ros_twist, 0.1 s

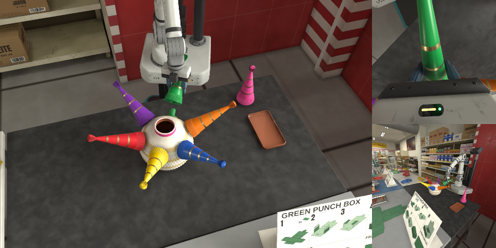R 385 78 203, 3 2 -100, 22 98 3, 53. Base. Camera 1399 169 1290, -61 -3 -79, -7 100 1

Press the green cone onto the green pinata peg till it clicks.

twist: {linear: {x: 0.008, y: 0.013, z: -0.033}, angular: {x: -0.09, y: -0.02, z: 0.18}}
gripper: {position: 0.043}
cmd_vel: {linear: {x: 0.000, y: 0.000}, angular: {z: 0.00}}
